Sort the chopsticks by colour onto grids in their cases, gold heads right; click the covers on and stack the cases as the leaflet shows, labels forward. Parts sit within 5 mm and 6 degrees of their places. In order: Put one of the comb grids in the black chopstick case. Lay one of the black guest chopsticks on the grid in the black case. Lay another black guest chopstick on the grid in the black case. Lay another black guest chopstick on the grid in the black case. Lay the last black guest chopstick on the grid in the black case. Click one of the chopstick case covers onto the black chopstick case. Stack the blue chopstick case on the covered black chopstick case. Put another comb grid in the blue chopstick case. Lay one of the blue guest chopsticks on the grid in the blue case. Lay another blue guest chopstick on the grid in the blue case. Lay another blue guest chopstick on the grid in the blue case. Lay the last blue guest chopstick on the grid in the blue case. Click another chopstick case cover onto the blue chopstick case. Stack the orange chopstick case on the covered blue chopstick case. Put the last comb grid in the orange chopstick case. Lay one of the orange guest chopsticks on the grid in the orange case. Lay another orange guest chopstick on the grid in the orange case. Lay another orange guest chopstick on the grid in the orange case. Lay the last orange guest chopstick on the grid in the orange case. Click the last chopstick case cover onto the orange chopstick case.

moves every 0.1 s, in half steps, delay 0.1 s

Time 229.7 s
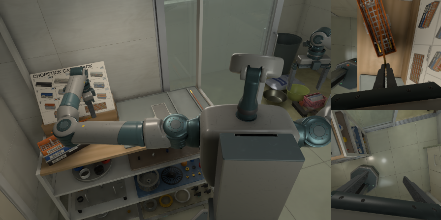C538 R662670496500600500600500491128e716617432 L380700500502600500445501584006e393652418

L443528485500482504500
L475518492
hold
L498500498
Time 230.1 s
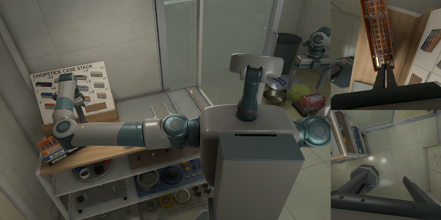C538 R662670496500600500600500491128e716617432 L370705497500600499437501577006e393653417

hold
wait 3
L506496498
hold
hold
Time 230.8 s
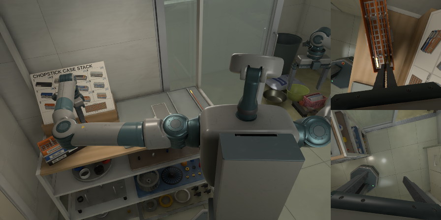C538 R662670496500600500600500491128e716617432 L370705497500600499437501577006e393653417

hold
L502500498
L502504500502502500500
L502512500
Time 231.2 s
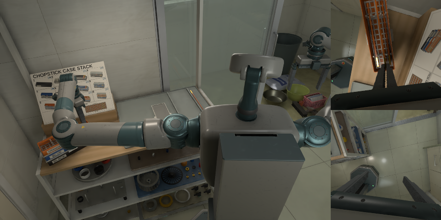C538 R662670496500600500600500491128e716617432 L370706498500600499437500577006e393653417

L500520498
L500528498
L500528498
L502522498
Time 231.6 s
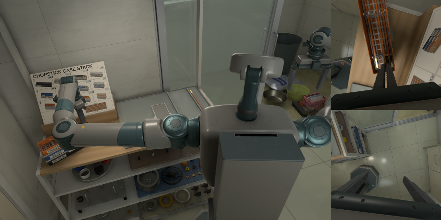C538 R662670496500600500600500491128e716617432 L370710498500600500437500578006e393653416

L502514498500500500510
L502506496500500500503
hold
hold
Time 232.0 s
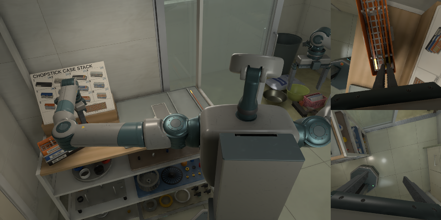C538 R662670496500600500600500491128e716617432 L370712498500600500437500578008e393653416

hold
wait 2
L502486498
L502474500
L508454503500502500500
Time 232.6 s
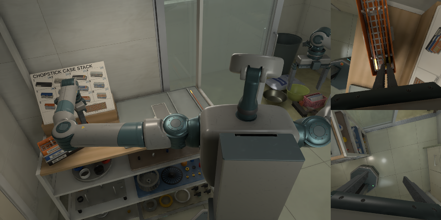C538 R662670496500600500600500491128e716617432 L370711498500600500437500578008e393653416

L520440506500506500500
L547446520500514500500
L577464534500526502500
L614482550500538502500
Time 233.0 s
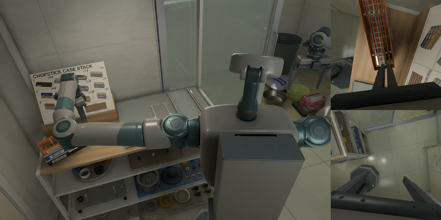C538 R662670496500600500600500491128e716617432 L375703500500600500441500581008e393652419

L641492562500546500500
L657496569500552500500
L665496572500554498500
Re500502502 L667498572500554498500e519472590
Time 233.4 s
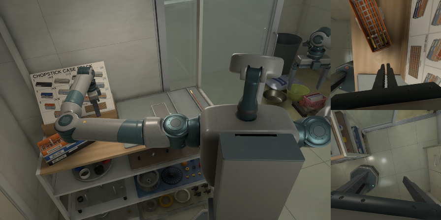C538 R662670496500600500600500491128e716617432 L397702511499600500464499593008e394649428

L668498574500554498500
L666496574500554498500
L666496574500554498505
L667498572500556498500
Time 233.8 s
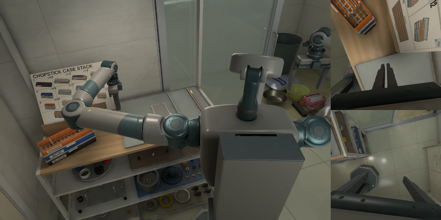C538 R662670496500600500600500491128e716617432 L424702523499600500495500600008e399644446

L667498572500556498500
L666498574500556498500e570468628
L666498574500554498500e578466625
L666498574502554498500
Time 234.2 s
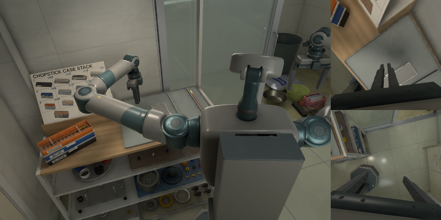C538 R662670496500600500600500491128e716617432 L451702536499600500526501596013e409639467

L666498574502554498500
L665498572502554498500
L667498572500554498500
L665504572502554498500
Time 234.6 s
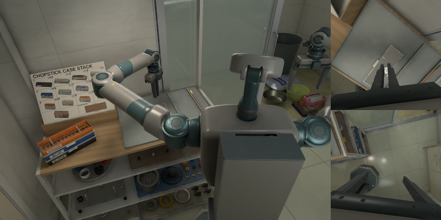C538 R663670496500600500600500491128e716617432 L479702549500600500555500584013e426635487

L666510574502554498500
L665534574502556500500e642512598
L665558574502556500500e653526593
L663588574502554500500e660544583
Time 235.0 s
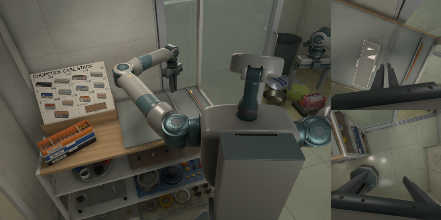C538 R663670496500600500600500491128e716617432 L506705562500600499578501562013e449637504

L659606571502552498500
L643608564502548498500
L620596554502540498500
L581568537504528498500
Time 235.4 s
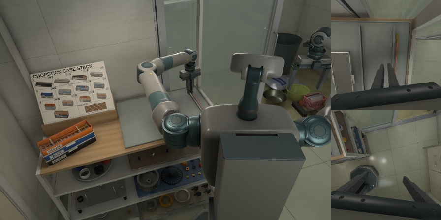C538 R663670497500600500600500491128e716617432 L532722574500600499593500537013e475647515

L546542522504518498500
L519520512
hold
L498500502502500500500
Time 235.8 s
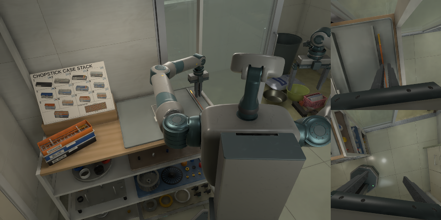C538 R663670496500600500600500491128e716617432 L541729578500600500596500526013e482650516

hold
L498498498
hold
L496500498
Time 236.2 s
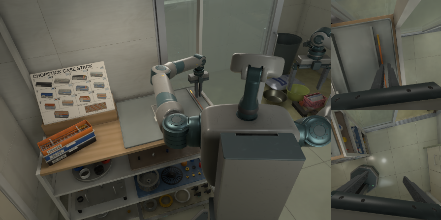C538 R663670496500600500600500491128e716617432 L541729578500600500596500527013e482650516

L496504500
L494514500
L496524498
L496528498
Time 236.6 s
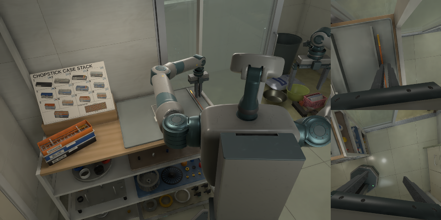C538 R663670496500600500600500491128e716617432 L541731578500600500596500527013e482651516

L498524498
L500514498
L502504498
L506502500
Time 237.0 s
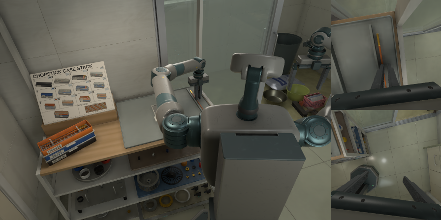C538 R663670496500600500600500491128e716617432 L541734578500600500596500527013e483653516

L512502501
L514502501
hold
L506502498
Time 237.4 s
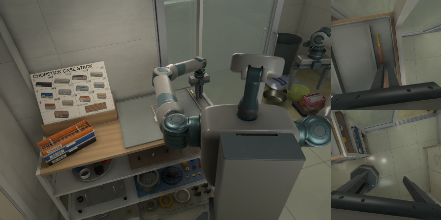C538 R663670496500600500600500491128e716617432 L543734579500600500596500527013e485653517

hold
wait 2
L498490498
L496478498
L492462495
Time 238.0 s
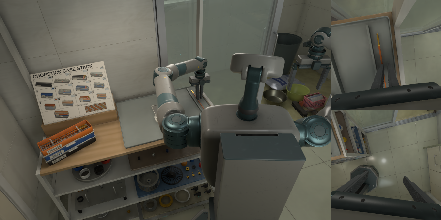C538 R663670496500600500600500491128e716617432 L543734579500600500596500527013e485653517

L486452495
L485466493
L484488495
L486506495
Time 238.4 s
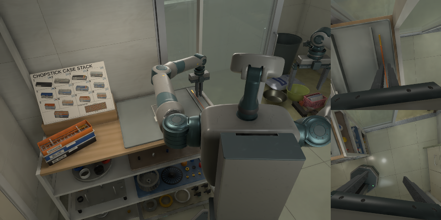C538 R663670496500600500600500491128e716617432 L541728578500600501596500527013e482650516

L490512497
L494510498
hold
hold
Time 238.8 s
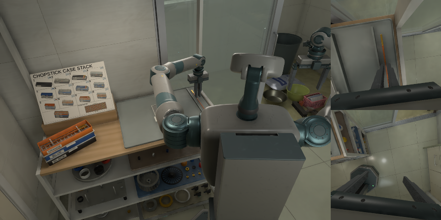C538 R663670496500600500600500491128e716617432 L540730578500600500596500527013e482651516

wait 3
L496500498
L494500496
hold
hold
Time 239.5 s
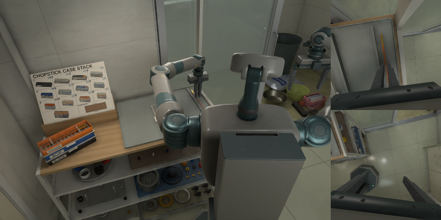C538 R663670496500600500600500491128e716617432 L540730578500600500596500527013e481651516

hold
hold
L500502500
L500508500
L500518498
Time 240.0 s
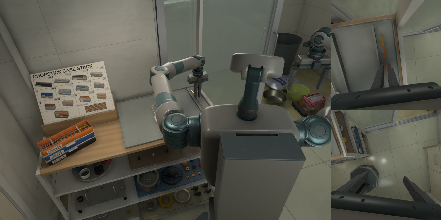C538 R663670496500600500600500491128e716617432 L540731578500600500596500527013e481651516

L498526498
L498524498
L498518498
hold
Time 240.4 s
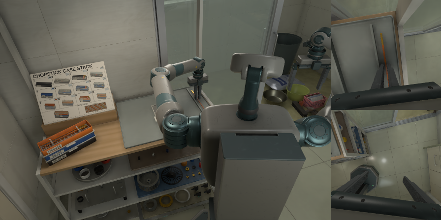C538 R663670496500600500600500491128e716617432 L540735578500600500596500527013e482654516

L498504498
hold
L498500498500500500487
L498498498
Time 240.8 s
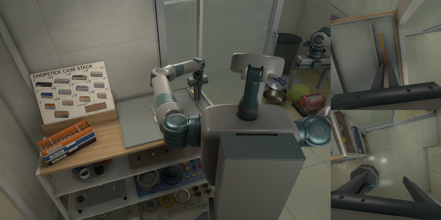C538 R663670496500600500600500491128e716617432 L540735578500600500596500527004e482654516

hold
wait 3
L498490498
L496480498
L492450495500502500500
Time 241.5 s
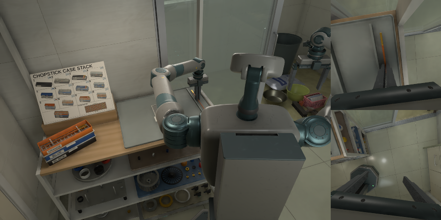C538 R663670496500600500600500491128e716617432 L540734578500600500596500527004e482653516

L481418488500504500500
L456384474500508500500
L425364458500512500500
L388368441500518500500
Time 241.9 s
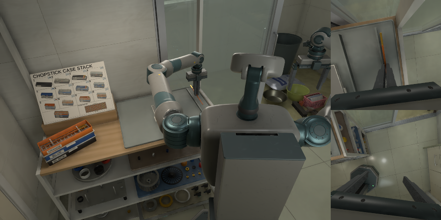C538 R663670496500600500600500491128e716617432 L534718575500600501597500523004e473644514

L364386427498522500500
L346424417496526500500e355458436
L342456415496528500500
L341480413498528502500
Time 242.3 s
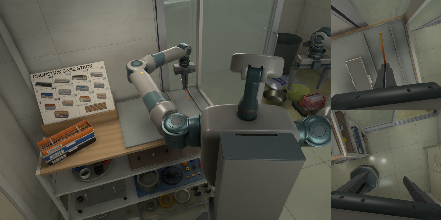C538 R663670496500600500600500491128e716617432 L511703563500600501600500509004e449636504

L341492413498528502500
L339498412498528500500
L339500412498528500500
L339500412498528500500
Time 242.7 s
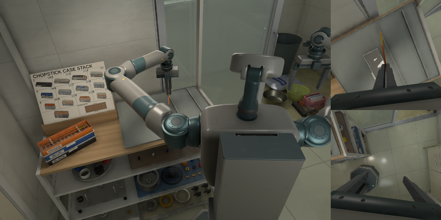C538 R663670496500600500600500491128e716617432 L485702549500600501600500493004e426637487

L341500413498528502500
L341500413498526502500e404516376
L341500413498526502500
L342498415498528500500
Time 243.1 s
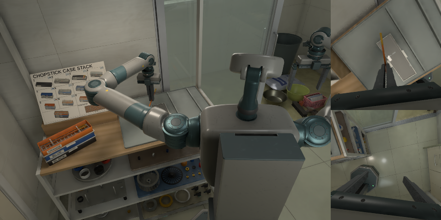C538 R663670496500600500600500491128e716617432 L459702535500600501598500478004e408641465

L343500413498528500500
L342498415500528500500
L342498415500526502500
L343498413500526502500
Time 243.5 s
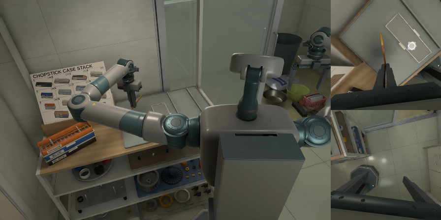C538 R662670496500600500600500491128e716617432 L429702519501600501592500461004e398646443

L343498413500526502500
L343498413498528502500
L344498415500528502500
L342500415500528502500e491524409
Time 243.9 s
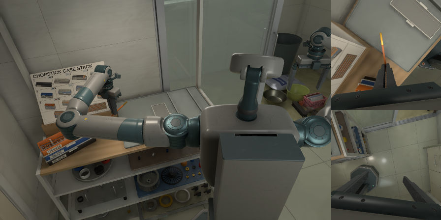C538 R662670496500600500600500491128e716617432 L407703506501600501586499448004e393650423

L344498415500528502500e497528419
L343498413500528502500
L345498413500526502500
L345500413498526502500
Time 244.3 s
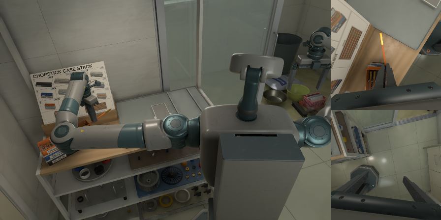C538 R662670496500600500600500491128e716617432 L380703492501600501576500435004e393654410

L348500417500526502500
L364502427500524504500
L385508436500520504500e501506488
L419512455500514504500
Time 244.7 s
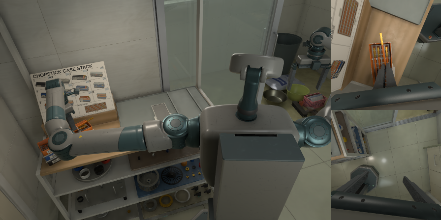C538 R662670496500600500600500491128e716617432 L357704479501600501567499426004e393655405

L452514472500510504500
L477510486
L492502495500502502500
L498498498
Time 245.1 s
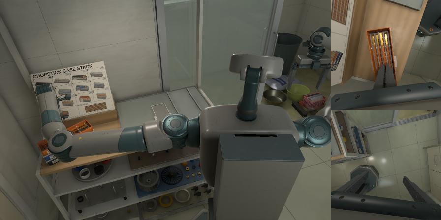C538 R662670496500600500600500491128e716617432 L351706476500600500564500423004e393656404

hold
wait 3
L504496498
L506496500
hold
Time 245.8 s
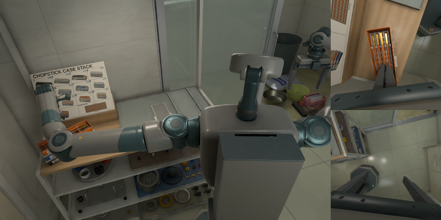C538 R662670496500600500600500491128e716617432 L351706476500600500564500423004e393656404

hold
hold
hold
L502502498
L502508498
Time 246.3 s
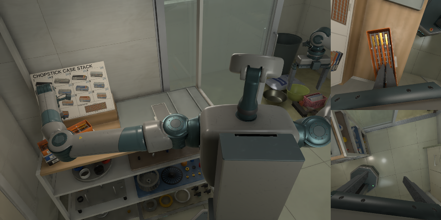C538 R662670496500600500600500491128e716617432 L351706476500600500564500423004e393656404

L502520496
L502528496
L502528498
L502520498500500500510
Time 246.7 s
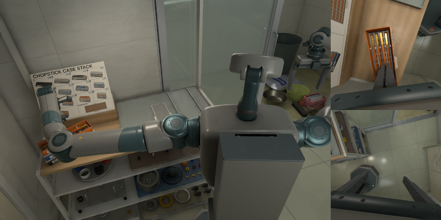C538 R662670496500600500600500491128e716617432 L351710476500600500564500423004e393656403

L500510498500500500509
hold
hold
L502498498
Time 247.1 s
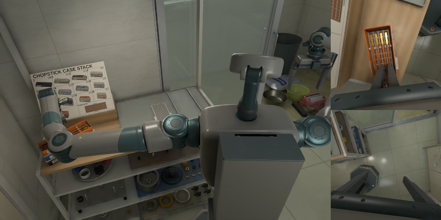C538 R662670496500600500600500491128e716617432 L351712476500600500564500423013e393656403

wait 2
L502486498
L502474498
L508454501500498500500
L520442506500496500500
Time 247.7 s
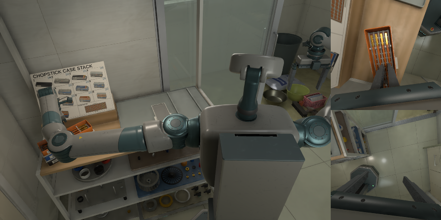C538 R662670496500600500600500491128e716617432 L351709476500600500564500423013e393656403

L546446522500488500500
L577464538500480500500e501502512
L612482555500472500500e498502522
L639492568500466500500e500500528
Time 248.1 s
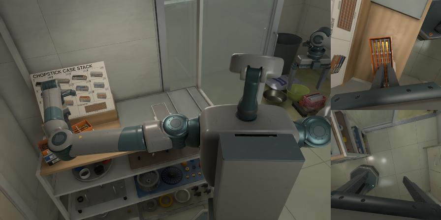C538 R662670496500600500600500491128e716617432 L362702482500600500571500429013e393655405

L654496575500460500500e499492538
L662496580500458498540e500486550
L666498580500458498540
L666498580500458498540
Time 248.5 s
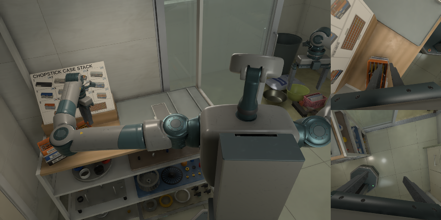C538 R662670496500600500600500491128e716617432 L387702495499600500585501448054e393653413

L666498580500458498540
L666498580502458498538
L666498580502458496500
L666500582502458496500
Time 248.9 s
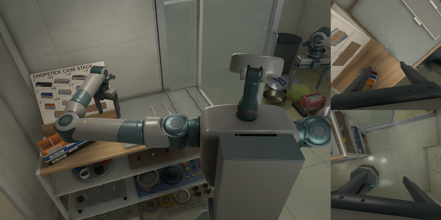C538 R662670496500600500600500491128e716617432 L414701509499600500595501469106e394649428

L666502582500458498500e534466625
L666510582500458498500
L666530580500458498500
L664554580502458498500
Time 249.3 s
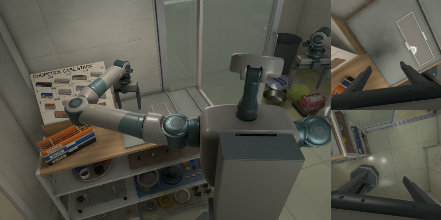C538 R662670496500600500600500491128e716617432 L441703523499600500600501493106e400644449

L664584580502458498500
L660602579502458498500
L645606570500462498500e584518627
L621596560502468498500
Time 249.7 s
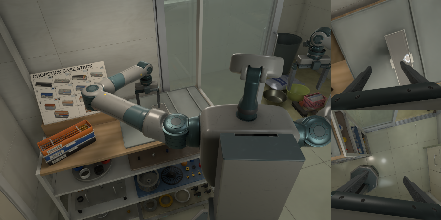C538 R663670496500600500600500491128e716617432 L467718537499600499599501517106e412645472

L585570541502478498500
L552542524
L525520510502494498500
hold
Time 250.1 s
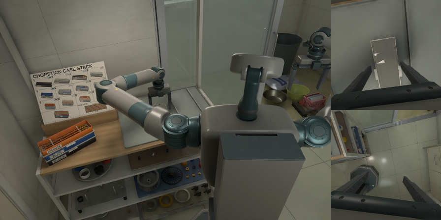C538 R663670496500600500600500491128e716618432 L478728542500600499596500527106e420648482

hold
L500498500
hold
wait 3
L496500498
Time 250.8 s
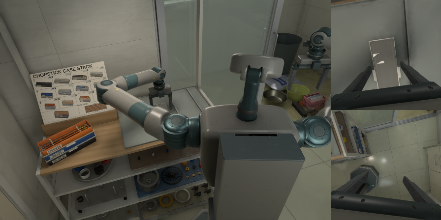C538 R663670496500600500600500491128e716618432 L479728543500600500596500527106e420648482

hold
hold
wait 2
L500502498
L498508498
